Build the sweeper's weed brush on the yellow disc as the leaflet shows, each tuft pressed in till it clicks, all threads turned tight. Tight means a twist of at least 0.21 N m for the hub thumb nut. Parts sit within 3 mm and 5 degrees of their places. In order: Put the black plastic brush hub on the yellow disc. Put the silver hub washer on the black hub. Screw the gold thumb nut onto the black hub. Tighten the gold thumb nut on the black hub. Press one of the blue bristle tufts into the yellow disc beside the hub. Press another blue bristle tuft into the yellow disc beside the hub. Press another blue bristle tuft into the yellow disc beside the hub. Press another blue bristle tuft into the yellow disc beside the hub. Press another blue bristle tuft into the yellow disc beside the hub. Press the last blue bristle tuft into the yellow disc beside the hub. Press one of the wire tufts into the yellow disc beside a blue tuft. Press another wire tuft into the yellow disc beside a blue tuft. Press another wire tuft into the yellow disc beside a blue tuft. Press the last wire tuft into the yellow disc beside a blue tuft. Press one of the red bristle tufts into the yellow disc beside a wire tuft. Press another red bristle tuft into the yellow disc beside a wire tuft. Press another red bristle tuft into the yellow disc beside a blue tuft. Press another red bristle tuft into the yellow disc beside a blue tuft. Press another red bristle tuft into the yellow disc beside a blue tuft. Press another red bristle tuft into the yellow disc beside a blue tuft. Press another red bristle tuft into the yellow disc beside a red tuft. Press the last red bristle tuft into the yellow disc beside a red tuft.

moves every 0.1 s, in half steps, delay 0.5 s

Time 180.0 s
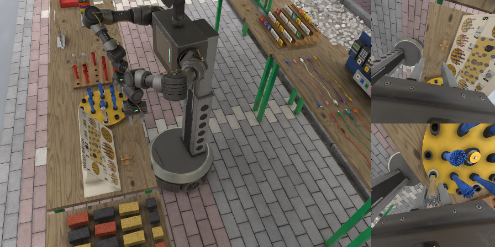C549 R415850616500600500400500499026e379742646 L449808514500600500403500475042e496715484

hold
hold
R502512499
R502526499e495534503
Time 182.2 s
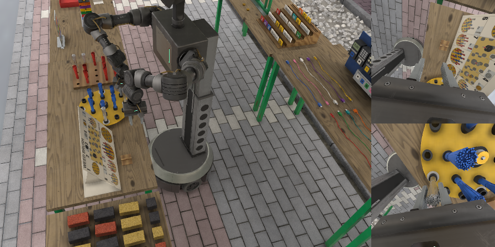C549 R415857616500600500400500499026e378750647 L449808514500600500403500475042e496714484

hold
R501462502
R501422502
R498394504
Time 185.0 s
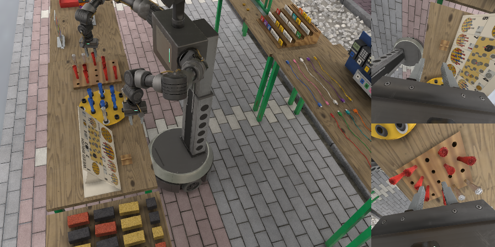C549 R351837689501600500400501499042e386742733 L449808514500600500403500475042e496715484

R473548529e489534486
R489538509e492524495
R497526502e495514496
Re498504497
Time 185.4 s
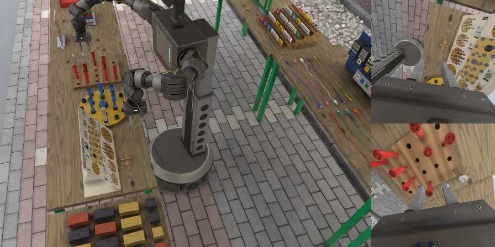C549 R336840707501600500400501499042e385747733 L449808514500600500403500475042e496714484

R501504497
hold
hold
hold
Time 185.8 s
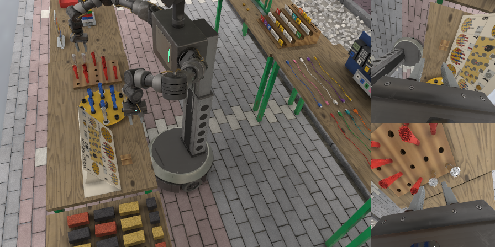C549 R331848713500600500400500499042e383752730 L449808514500600500403500475042e496715484

R500528500e498524497
R502556499e494546494
R503574501e493550488
R500568500
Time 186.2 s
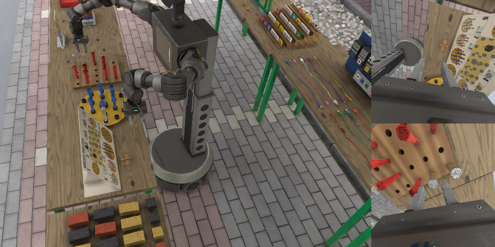C549 R331849712500600500400500499042e383752730 L449808514500600500403500475042e496715484

R500550500
R500530500
hold
R500502500
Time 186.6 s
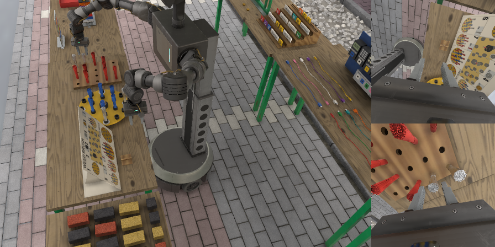C549 R331858712500600500400500499042e382759729 L449808514500600500403500475042e496715484

hold
R501500502500500500471
hold
hold
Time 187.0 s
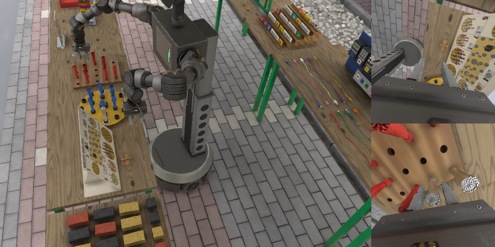C549 R331865712500600500400500499042e381763727 L449808514500600500403500475042e496715484

R502500499
hold
hold
hold
R500500500
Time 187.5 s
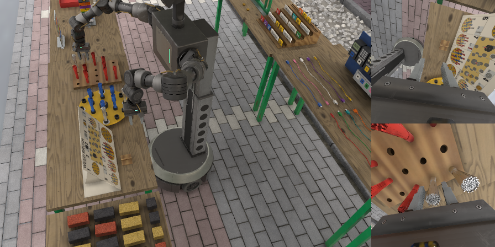C549 R331865713500600500400500499031e381763727 L449808514500600500403500475042e496715484

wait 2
R501460497
R500420493
R499390479
R501390464
R502400438
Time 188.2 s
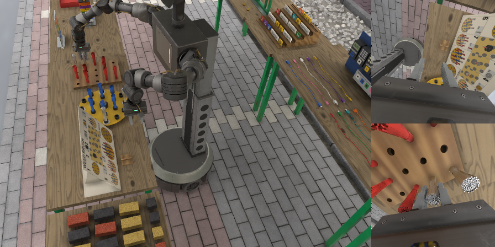C549 R331865712500600500400500499026e381763727 L449808514500600500403500475042e496715484

R501414417e487454471
R499434400e478458450
R501448391e475458438
R504464385e475468433
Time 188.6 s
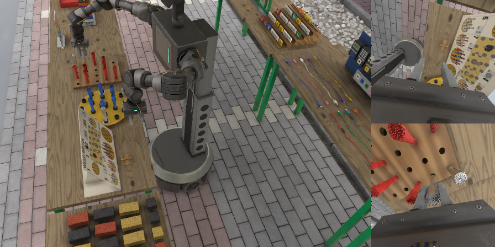C549 R331853711500600500400500499026e383757730 L449808514500600500403500475042e496715484

R506472384e474472424
R509482382
R512490382
R513496381e482492417
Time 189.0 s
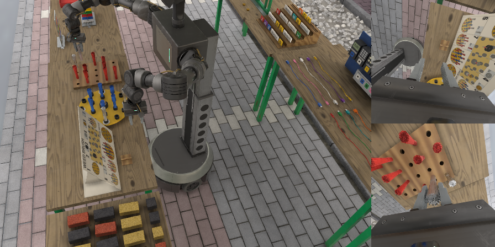C549 R331836696500600500400500499026e381747725 L449808514500600500403500475042e496715484

R516500382e485488411
R519500382e489490410
R523500382e492500411
R526502383e495506409
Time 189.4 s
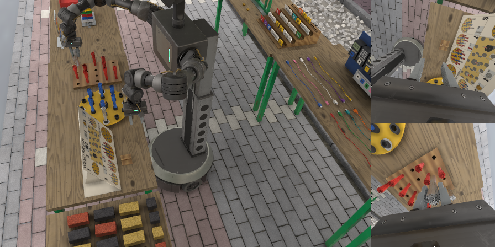C549 R332830671500600500400500499026e374742707 L449808514500600500403500475042e496715484

R527504384e500506408
R532506384e505506405
R534504385
R536510388
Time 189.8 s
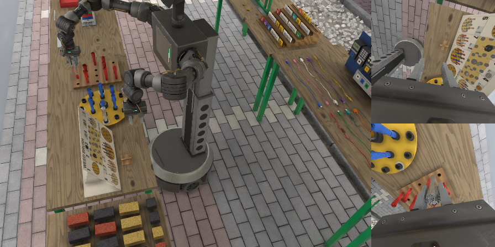C549 R335830647500600500400500499026e372741689 L449808514500600500403500475042e496715484

R538520390
R534540399
R528558412
R519566443
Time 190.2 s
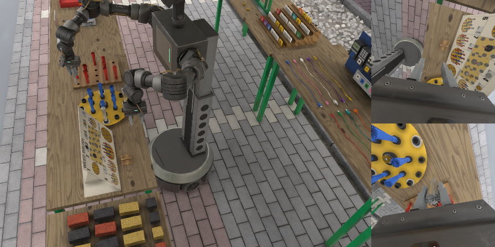C549 R339831627500600500400500499026e372741675 L449808514500600500403500475042e496715484

R509562473
R501546494
R501526502
R501510502
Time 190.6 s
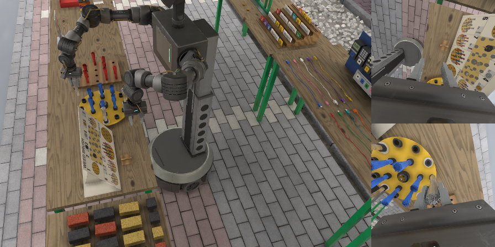C549 R347836603500600500400500499026e376749651 L449808514500600500403500475042e496715484

hold
R500502500
hold
hold
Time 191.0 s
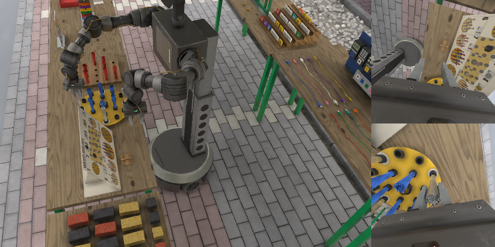C549 R349847597500600500400500499026e378755646 L449808514500600500403500475042e496715484

hold
hold
hold
R502504499
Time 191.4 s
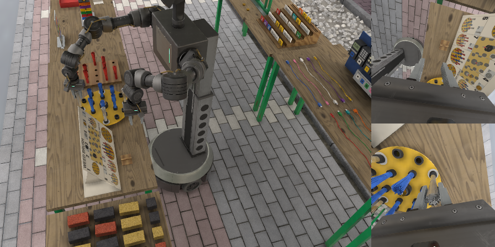C549 R349849597500600500400500499026e378756646 L449808514500600500403500475042e496715484

R502510499
R502516499
R500518500
R500520500
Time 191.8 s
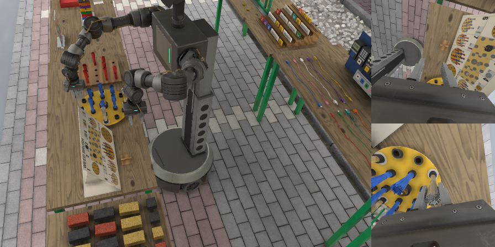C549 R349849598500600500400500499026e378756646 L449808514500600500403500475042e496715484

R501520502
hold
hold
R498498501
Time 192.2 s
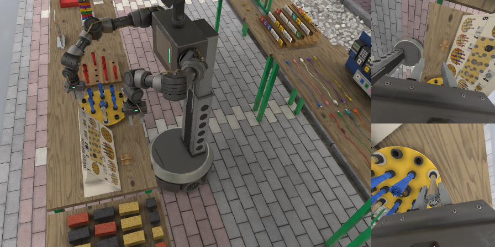C549 R349851597500600500400500499026e378758646 L449808514500600500403500475042e496715484

hold
R500500500
R500508500
R500520500
